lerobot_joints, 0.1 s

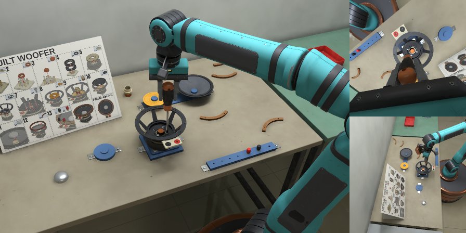R joints -36 -17 112 1 86 48, 393 248 217, -3 1 -100, 20 98 0, 33. Camera -450 467 901, 72 -21 -66, -25 -97 3
{"j1.pos": -36.1, "j2.pos": -17.3, "j3.pos": 112.0, "j4.pos": 1.2, "j5.pos": 86.2, "j6.pos": 47.6, "grip.pos": 30}

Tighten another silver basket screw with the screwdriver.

{"j1.pos": -35.9, "j2.pos": -17.5, "j3.pos": 112.4, "j4.pos": 1.3, "j5.pos": 85.7, "j6.pos": 79.9, "grip.pos": 21}
